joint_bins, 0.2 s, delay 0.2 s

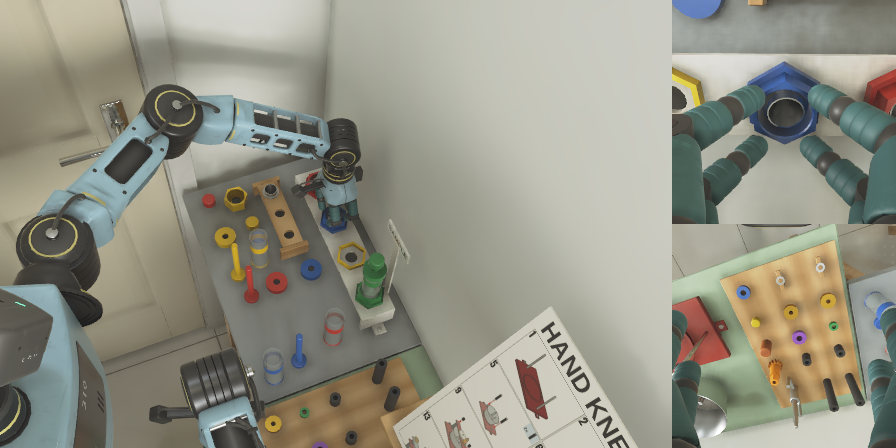R joints 93 13 -82 119 97 -96 17, 284 29 282, 0 0 -100, 0 100 0, 112, tips 19 -66 131, 19 66 131, -19 66 131, -19 -66 131. L joints 84 67 -109 67 -82 66 106, 485 515 86, 1 0 -100, -30 95 0, 25, tips 19 22 131, 19 -19 131, -19 -19 131, -19 19 131. Torso joints 739. Base. Camera 359 -248 1308, 9 51 -85, 100 -8 5

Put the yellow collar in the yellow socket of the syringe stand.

128 128 128 128 128 128 128 255 128 128 128 128 128 128 128 128 128 128 128 128 133 141 128 142 123 131 135 94 128 128 128 128 128 128 128 128 128 128 127 128 128 128 128 128
